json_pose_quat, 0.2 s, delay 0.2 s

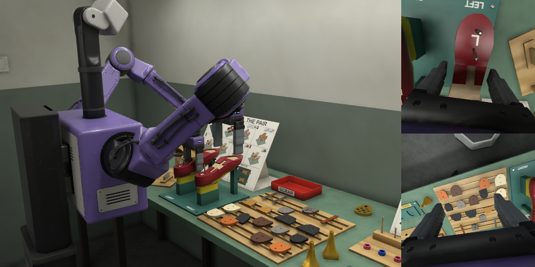R 389 -168 303, 0 0 -100, 0 100 0, 94. L 501 236 118, 0 1 -100, -3 100 1, 76. Base. Camera -272 -1125 621, 50 84 -23, 86 -52 -3
{"right": {"position": [0.389, -0.168, 0.303], "rotation": [0.000, -0.001, 1.000, 0.000], "gripper": 0.094}, "left": {"position": [0.501, 0.236, 0.118], "rotation": [0.000, -0.017, 1.000, 0.004], "gripper": 0.076}, "base": [0.000, 0.000, 0.000]}

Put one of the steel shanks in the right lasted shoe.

{"right": {"position": [0.389, -0.168, 0.304], "rotation": [0.001, -0.001, 1.000, 0.000]}, "left": {"position": [0.483, 0.235, 0.198]}}
